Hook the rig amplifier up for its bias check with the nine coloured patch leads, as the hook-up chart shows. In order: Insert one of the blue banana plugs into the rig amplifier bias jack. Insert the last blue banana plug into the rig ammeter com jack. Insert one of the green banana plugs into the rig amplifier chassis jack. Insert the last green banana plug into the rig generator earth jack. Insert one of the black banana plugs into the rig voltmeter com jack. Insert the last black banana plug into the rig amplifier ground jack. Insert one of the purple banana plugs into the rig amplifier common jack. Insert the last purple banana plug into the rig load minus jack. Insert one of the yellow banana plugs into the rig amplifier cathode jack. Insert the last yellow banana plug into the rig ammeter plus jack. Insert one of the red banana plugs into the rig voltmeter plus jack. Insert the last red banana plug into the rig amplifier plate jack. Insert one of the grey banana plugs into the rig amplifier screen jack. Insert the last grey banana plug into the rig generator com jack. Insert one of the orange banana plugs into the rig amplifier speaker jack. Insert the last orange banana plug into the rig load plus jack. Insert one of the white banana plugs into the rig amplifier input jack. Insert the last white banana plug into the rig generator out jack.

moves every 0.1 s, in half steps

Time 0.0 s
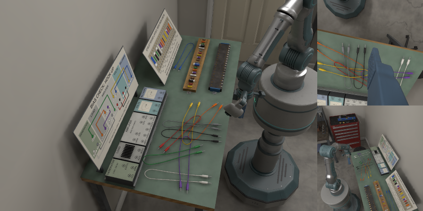C548 R580774480500600500465500406090e635652531

R502498502500500500460
R498502514500504498460
R491506534499510496460
R481514560499520492460
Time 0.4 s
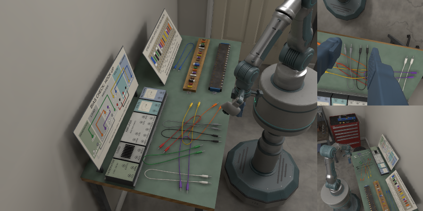C548 R579775484502600500461501408050e634652532

R470520582498528488472
R464526595496534486500
R463526599496536486500
R465526601496536488500
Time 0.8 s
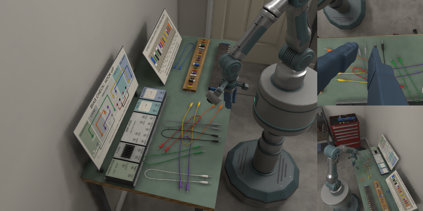C548 R571781503512599495441503420023e628653537

R467526600494536489500
R467526598493538491500
R465526599493538491500
R465526601493536491500
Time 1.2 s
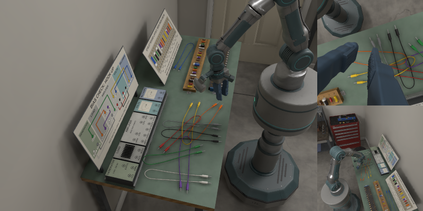C548 R563787522517597485422504438023e619655544

R465526601493536493500
R463526601491538495500
R463526603491538497500
R464526605492536499500
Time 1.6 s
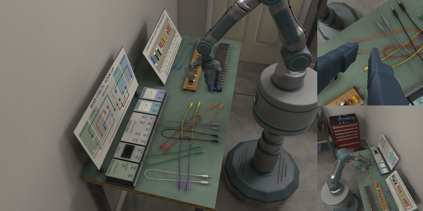C548 R556792543515595474408504460023e610659555

R463528603492534501500
R463528603490534502500
R464528605490534503500
R464526605491532505500
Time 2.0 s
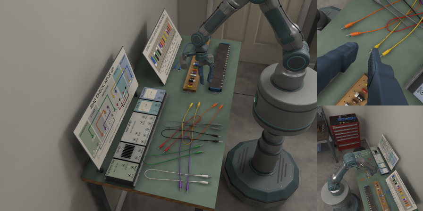C548 R547798564507593464401501483023e603665569

R463526603493530507500
R461528603493530507500
R462528605493528509500
R462528605494526511500
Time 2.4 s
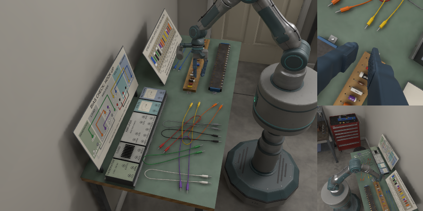C548 R539805585495590458400495503023e598672583

R464526605496526513500
R463528603496524513500
R461528603498522512509
R461528603498522514500
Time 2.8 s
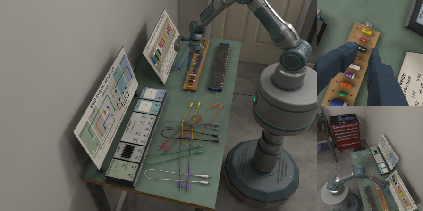C548 R531811607480588457403488520024e596681597

R461526603498522516500
R461526603500520516500
R461526601502518516500
R465524586502514514500
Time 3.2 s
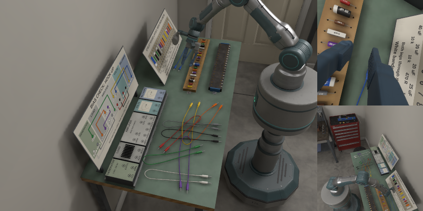C548 R524817628466585460408478533032e596691609

R474518567502510512500
R484510541
R492502515503504504500
hold
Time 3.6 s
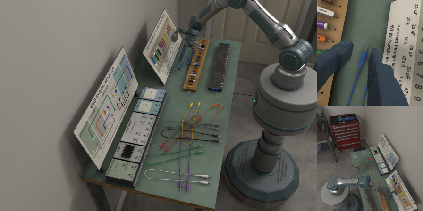C548 R521819636461583461410475536032e595697615

hold
hold
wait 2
R501494496
R503494493
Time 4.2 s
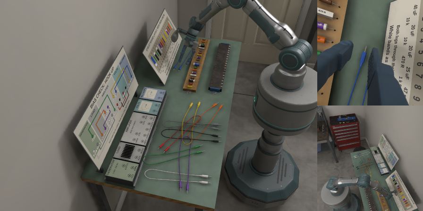C548 R520819635460584462410474536032e596696614

hold
hold
hold
R488536504500502500486
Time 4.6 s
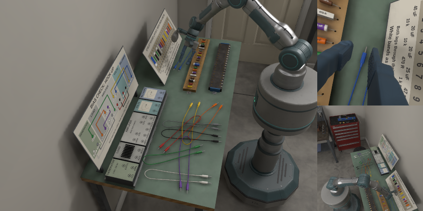C548 R520819635460584462410474536032e596696614

R479570505500504500500
R480572501500504500500
R490538498
R501514494
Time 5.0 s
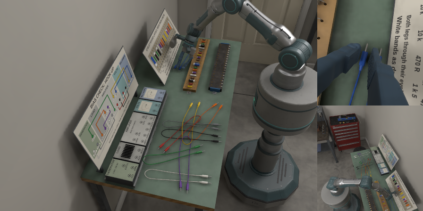C548 R517831636460584463411474538018e591705617

R505510493500500500496
R503510495500500500500
R502508498
hold
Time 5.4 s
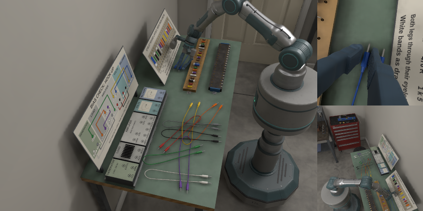C548 R517832635460583463411474538014e591707617

hold
hold
R501502496500500500493
hold
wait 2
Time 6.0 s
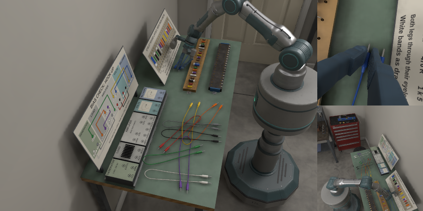C548 R517832635459583463411474538007e591707617

hold
hold
R500486486500500500497
R495474470
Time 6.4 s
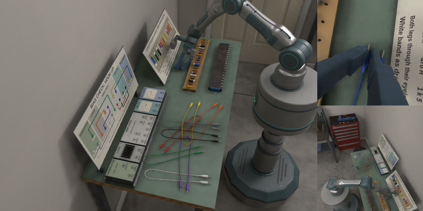C548 R517832635459583463411474538006e591706617

R490470445
R484478424
R481486414
R480488412
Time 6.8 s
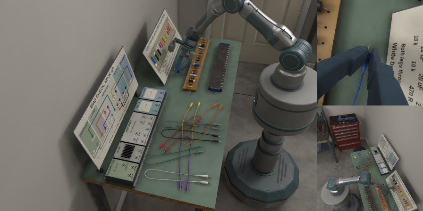C548 R514828620459584463411474538006e589700609

R482492412
R482492412
R482494410498496500500
R480492410
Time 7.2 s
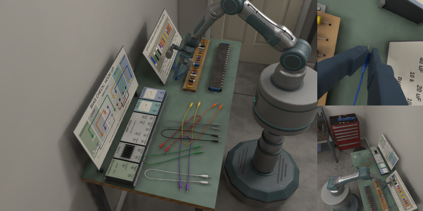C548 R510827602460583462411474537006e585696600

R482492410498494500500
R484492411500494502500
R490494410500494502500
R494494410498494500500
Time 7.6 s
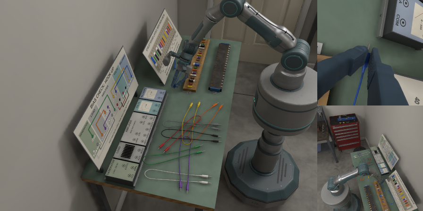C548 R507826584461583461410473534006e582693590

R498494409498494500500
R500494411500494500500
R506496410500494500500
R508496410500494500500
